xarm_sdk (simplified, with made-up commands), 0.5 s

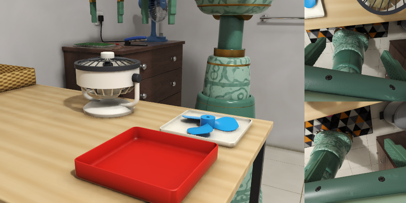R 421 -242 1021, 0 0 -100, 33 -94 0, 110. L 407 25 1021, 0 0 -100, 0 -100 0, 110. Base. Camera 1062 752 1031, -63 -73 -27, -75 66 0
right.set_servo_cartesian([420.7, -242.1, 1020.9, 180.0, 0.0, 19.3])
right.set_gripper_position(850)
left.set_servo_cartesian([407.2, 25.3, 1021.2, -180.0, -0.2, 0.1])
left.set_gripper_position(850)
base.move(0.0, 0.0, 0.0)

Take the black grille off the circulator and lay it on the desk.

right.set_servo_cartesian([422.0, -242.0, 1019.9, 179.9, 0.0, 19.3])
left.set_servo_cartesian([409.0, 24.1, 1019.7, -180.0, -0.2, 0.1])
base.move(44.2, -21.9, -1.4)
